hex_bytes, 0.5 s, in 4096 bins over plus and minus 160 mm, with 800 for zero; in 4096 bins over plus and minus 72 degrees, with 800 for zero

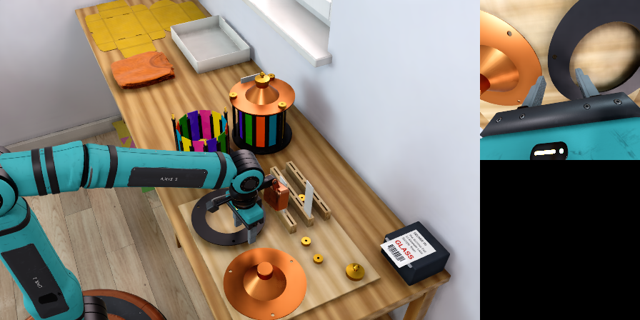R -13 1024 822, 0 100 0, -53 -1 85, 58. Camera 1072, -2 68 73, 100 3 0

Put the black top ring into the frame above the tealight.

80A7FC8B7800800800787
